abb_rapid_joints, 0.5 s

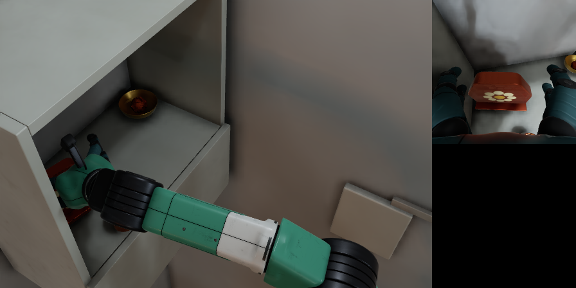R joints -57 23 64 -34 38 129, 507 528 1562, 73 50 -47, 56 -83 0, 126, tips 19 -81 143, 18 81 143, -18 80 143, -18 -81 143. Torso joints 990. Camera -80 379 2221, 66 -16 -74, -23 -97 0
MoveAbsJ [-56.9,22.6,63.9,-33.6,38.2,128.6], vmax, fine, tool0;
g_MoveTo 126.1;
Set_thumb [18.5,-80.8,142.7];
Set_index [18.4,81.1,142.5];
Set_middle [-18.4,80.4,142.7];
Set_ring [-18.4,-80.9,142.8];
Set_torso [990.4];

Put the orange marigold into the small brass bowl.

MoveAbsJ [-56.8,23.1,63.8,-33.7,37.8,128.8], vmax, fine, tool0;
Set_thumb [18.5,-68.8,146.7];
Set_index [18.4,69.1,146.5];
Set_middle [-18.4,69.4,146.7];
Set_ring [-18.4,-67.9,146.8];
